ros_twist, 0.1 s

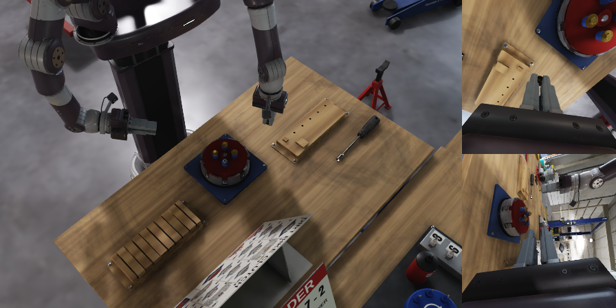R 315 -178 1039, 56 81 -19, 12 15 98, 12. L 472 145 1007, 0 1 -100, -81 -59 0, 9. Base. Camera 1194 -457 2173, -48 30 -82, 56 83 -2

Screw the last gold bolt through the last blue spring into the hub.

right_twist: {linear: {x: 0.001, y: -0.003, z: -0.001}, angular: {x: 0.00, y: 0.00, z: 0.00}}
right_gripper: {position: 0.012}
left_twist: {linear: {x: 0.017, y: -0.260, z: 0.003}, angular: {x: 0.01, y: 0.02, z: -0.08}}
left_gripper: {position: 0.000}
cmd_vel: {linear: {x: 0.000, y: 0.000}, angular: {z: 0.00}}
